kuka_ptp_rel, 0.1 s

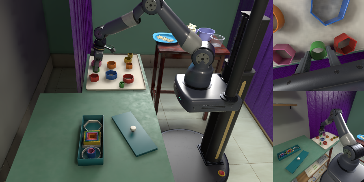R joints 23 57 63 5 51 -29, 620 -224 49, 18 0 -98, -5 100 -1, 41. Torso joints 486. Base. Camera 581 1075 754, -14 -82 -56, -99 13 6

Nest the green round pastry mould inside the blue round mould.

PTP_REL {A1 -0.93, A2 -1.99, A3 1.46, A4 -0.23, A5 0.45, A6 1.09}
GRIP(31.0)
